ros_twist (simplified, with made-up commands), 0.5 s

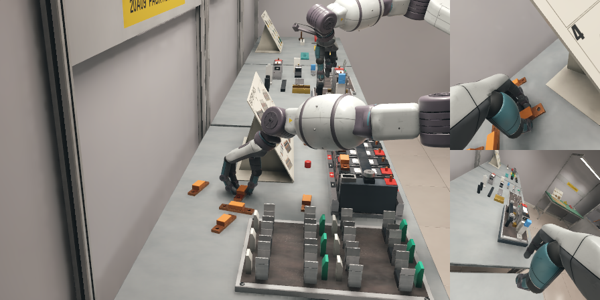R 719 -430 227, 0 0 -100, -42 -91 0, 25, tips 21 26 153, 22 89 154, 8 54 93. L 973 176 5, 0 1 -100, -98 20 1, 20, tips 22 -37 153, 34 -77 155, 9 -78 154. Base. Camera 830 1589 660, 13 -93 -35, -99 -14 0

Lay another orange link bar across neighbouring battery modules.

right_twist: {linear: {x: 0.000, y: 0.000, z: 0.000}, angular: {x: 0.00, y: 0.00, z: 0.00}}
right_gripper: {position: 0.025}
right_thumb: {thumb_x: 0.000, thumb_y: 0.000, thumb_z: 0.000}
right_index: {index_x: 0.000, index_y: 0.000, index_z: 0.000}
right_middle: {middle_x: 0.000, middle_y: 0.000, middle_z: 0.000}
left_twist: {linear: {x: 0.000, y: 0.000, z: 0.045}, angular: {x: 0.00, y: 0.00, z: 0.00}}
left_gripper: {position: 0.005}
left_thumb: {thumb_x: 0.000, thumb_y: 0.000, thumb_z: 0.000}
left_index: {index_x: 0.000, index_y: 0.000, index_z: 0.000}
left_middle: {middle_x: -0.001, middle_y: 0.003, middle_z: -0.002}
cmd_vel: {linear: {x: 0.000, y: 0.000}, angular: {z: 0.000}}
